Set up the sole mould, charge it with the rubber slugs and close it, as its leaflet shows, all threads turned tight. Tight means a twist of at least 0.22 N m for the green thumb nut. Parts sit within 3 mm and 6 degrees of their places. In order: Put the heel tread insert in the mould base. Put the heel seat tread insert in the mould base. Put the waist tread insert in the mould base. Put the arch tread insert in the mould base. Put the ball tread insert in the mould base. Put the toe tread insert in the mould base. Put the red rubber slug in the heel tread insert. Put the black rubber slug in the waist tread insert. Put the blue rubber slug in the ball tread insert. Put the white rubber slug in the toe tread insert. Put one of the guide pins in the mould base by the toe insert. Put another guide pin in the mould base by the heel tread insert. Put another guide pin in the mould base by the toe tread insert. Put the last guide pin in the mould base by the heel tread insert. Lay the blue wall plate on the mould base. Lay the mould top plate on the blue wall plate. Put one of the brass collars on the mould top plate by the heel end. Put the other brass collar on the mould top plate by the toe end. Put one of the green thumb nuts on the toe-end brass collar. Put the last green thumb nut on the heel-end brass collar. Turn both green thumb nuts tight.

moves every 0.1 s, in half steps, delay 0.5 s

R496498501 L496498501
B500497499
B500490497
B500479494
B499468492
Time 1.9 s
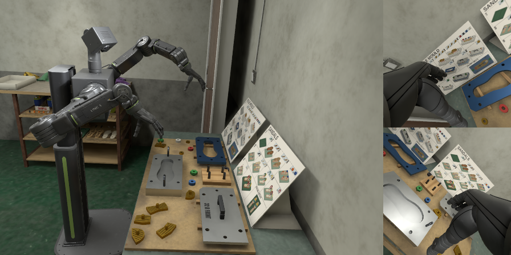C521 R464610512500600500599500515081t513490603i518589604m503590605r489590602l476588586e378600484 L510589629500600500401500485081t513510603i518411604m503410605r489410602l476412586e435540682

B499459489
B499451487
R498500496 B499446485
B498442485
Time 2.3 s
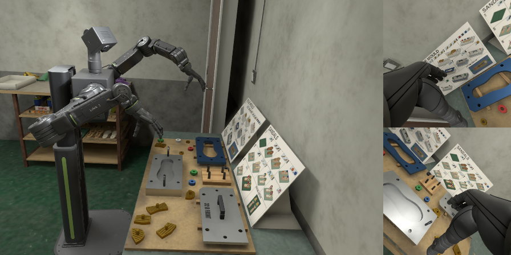C521 R463609510500600500599500515081t513490603i518589604m503590605r489590602l476588586e378600482 L510588626500600500401500485081t513510603i518411604m503410605r489410602l476412586e436540680

B498440484
B498439484
B498442484
B499446485
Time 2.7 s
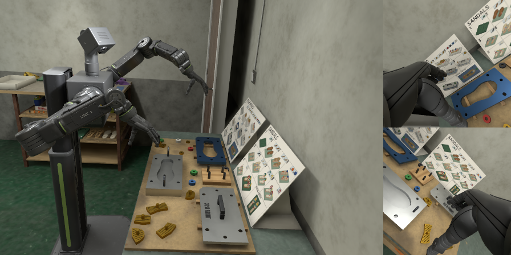C521 R462610488500600500599500511081t513490603i518589604m503590605r489590602l476588586e376600466 L513588603500600500401500489081t513510603i518411604m503410605r489410602l476412586e440540662

B499452487
B499459489
B499469492
B500479494
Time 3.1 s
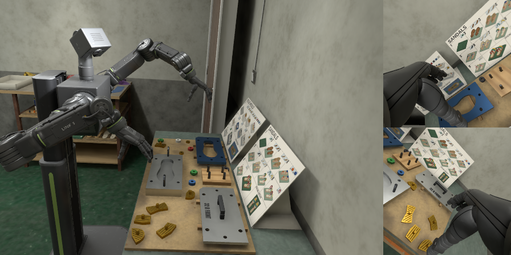C521 R460610459500600500600500507081t513490603i518589604m503590605r489590602l476588586e373600441 L515588571500600500400500493081t513510603i518411604m503410605r489410602l476412586e445540634

B500489497
hold
L499500507
hold
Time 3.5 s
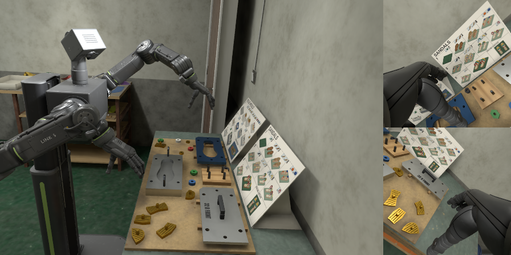C521 R457610436500600500600500503081t513490603i518589604m503590605r489590602l476588586e369600421 L516589546500600500400500497081t513510603i518411604m503410605r489410602l476412586e448540611

hold
hold
R497498499 L497496499
R497484504e502486499 L497486504e502488499
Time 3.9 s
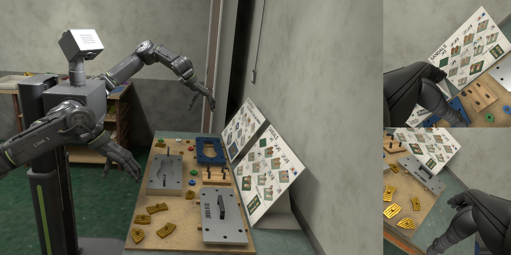C521 R456610432500600500600500502081t513490603i518589604m503590605r489590602l476588586e368600415 L516588542500600500400500498081t513510603i518411604m503410605r489410602l476412586e449540605

R498468505e502470499 L498468505e502472499
R497454504e500454500 L497456504e502456499
R497454502e500452500 L497454502e501454497
R498464501e500464500 L497466502e501466497
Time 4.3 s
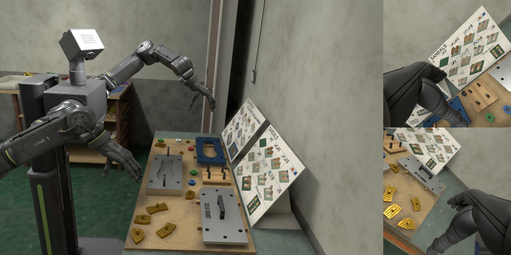C521 R456610432500600500600500502081t513490603i518589604m503590605r489590602l476588586e368600415 L517589542500600500400500498081t513510603i518411604m503410605r489410602l476412586e449540604

R498480501
hold
hold
hold
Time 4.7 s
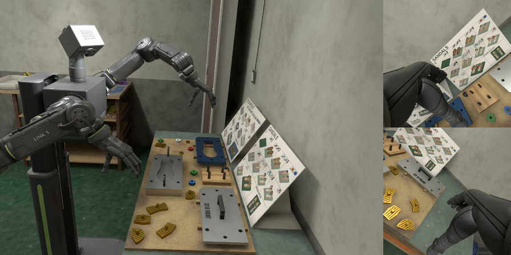C521 R456605432500600500600500502081t513490603i518589604m503590605r489590602l476588586e368596415 L517584542500600500400500498081t513510603i518411604m503410605r489410602l476412586e449537604

hold
E502500
E519499
E549497
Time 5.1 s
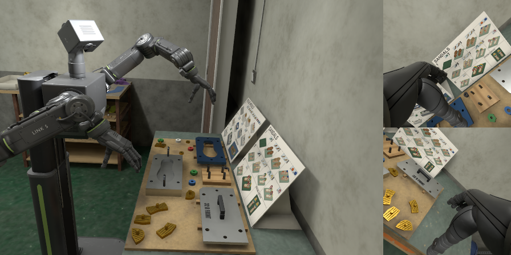C521 R456602432500600500600500502081t513490603i518589604m503590605r489590602l476588586e368592415 L517581542500600500400500498081t513510603i518411604m503410605r489410602l476412586e449532604

E581495
E601493
E600493
E576495
hold
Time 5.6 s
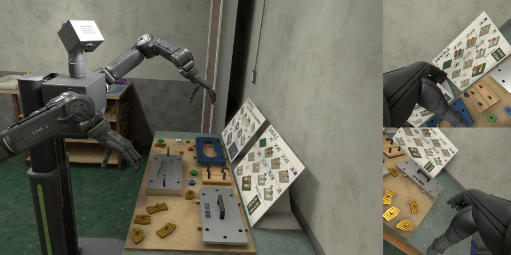C521 R456602432500600500600500502081t513490603i518589604m503590605r489590602l476588586e368592415 L517581542500600500400500498081t513510603i518411604m503410605r489410602l476412586e449532604

hold
hold
hold
hold
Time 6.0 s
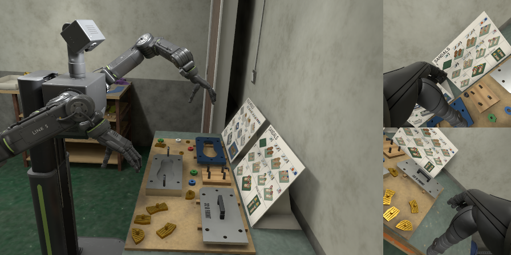C521 R456602432500600500600500502081t513490603i518589604m503590605r489590602l476588586e368592415 L517581542500600500400500498081t513510603i518411604m503410605r489410602l476412586e449532604

hold
hold
hold
Li501500500r500507501l500501501
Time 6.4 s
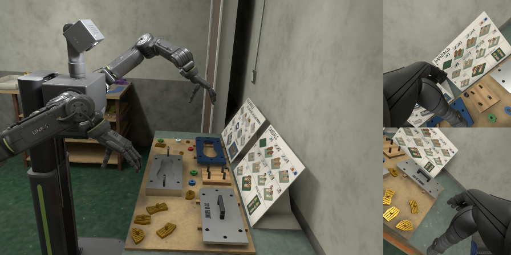C521 R456602432500600500600500502081t513490603i518589604m503590605r489590602l476588586e368592415 L517581542500600500400500498081t513510603i518411604m503410605r489410602l476412586e449532604

Lm501500500r500532497l501517506
Li502500500m502500500r501553476l505544499
Lr502547460l506553476
Lr501524458l504536460
hold
Ll500499485
Ll500500496
Lr501500499l501500498
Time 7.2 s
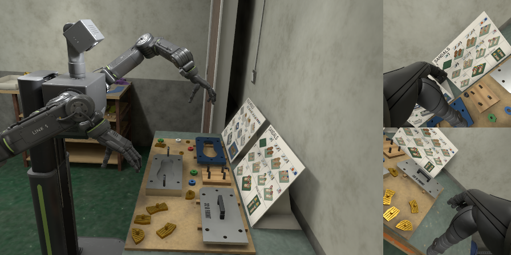C521 R456602432500600500600500502081t513490603i518589604m503590605r489590602l476588586e368592415 L517581542500600500400500498081t513510603i519411604m504410605r490442598l478431592e449532604

Ri501500500r500493501l500499501
Rm501500500r500468497l501483506 Lr500500499
Ri502500500m502500500r501447476l505456499 Ll500500499
Rr502454458l506447476
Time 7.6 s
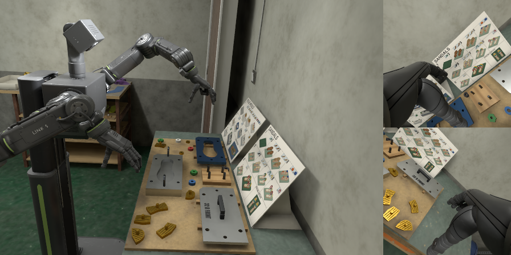C521 R456602432500600500600500502081t513490603i518589604m503590605r489590602l476588586e368592415 L517581542500600500400500498081t513511603i520411604m505410605r491466557l482467553e449532604

Rr501476461l504464460
Rr500496477
Rr500499494l500501485
Rr501500498l500500496
Rr501500498l501500498
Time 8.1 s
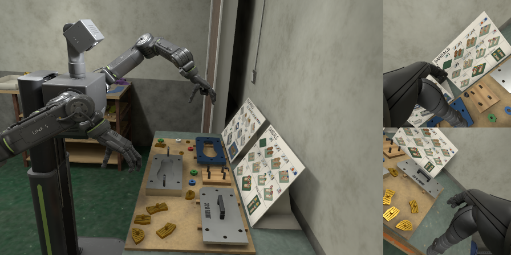C521 R456602432500600500600500502081t513490603i519589604m504590605r490558598l478569592e368592415 L517581542500600500400500498081t513511603i520411604m505410605r492466556l482467551e449532604

R498502504502500500500r500501497
R500506504504502500500r500500497
R502510506508504500500l500500499e504516500
R506516506510506500500e508522500
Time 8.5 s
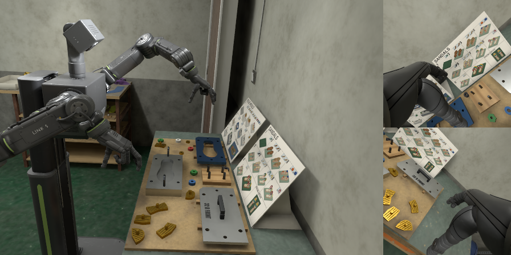C521 R456602432500600500600500502081t513489603i520589604m505590605r491534559l482533553e368592415 L517581542500600500400500498081t513511603i520411604m505410605r491466555l482467550e449532604

R510522510514508500500e512528502
R514528512518508500500e514532502
R516532518522510500500e516538504
R519538524526510501500e520542504
R525540531528510503500e528548505
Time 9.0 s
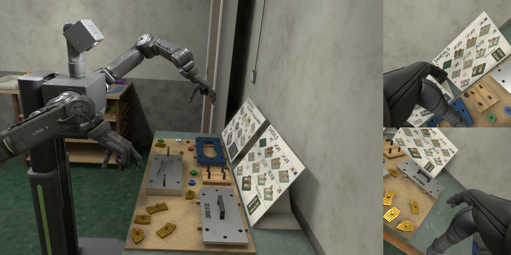C521 R456603433500600502600500502081t513489603i520589604m505590605r492534556l482533550e368592415 L517581542500600500400500498081t513511603i520411604m505410605r491466555l482467550e449532604

R531544539530510503500e534552507
R537544547532510505500e542554507
R543546559534508505500e548556509
R548544571536506505500e558558511
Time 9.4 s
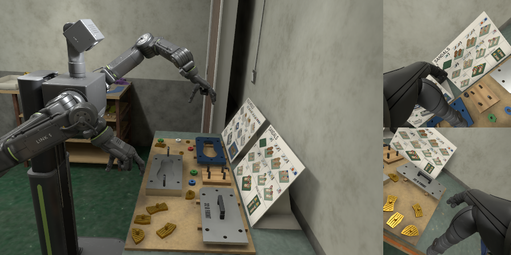C521 R458607434500599512600500497081t513489603i520589604m505590605r492534556l482533550e370597416 L517581542500600500400500498081t513511603i520411604m505410605r491466555l482467550e449532604

R552542583534504507500e566558513
R556540595534502509500e576554516
R558534605532500511500e584550518
R557530617530496511500e592544520
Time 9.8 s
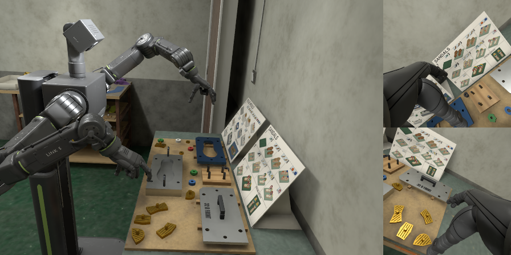C521 R463614440499596528600503491081t513489603i520589604m505590605r492534556l482533550e375606417 L517580542500600500400500498081t513511603i520411604m505410605r491466555l482467550e449532604

R555522627526494511500e598536522
R553518633522492510500e603524524
R547512639516490512500e607514526
R541510639510490512500e611502526
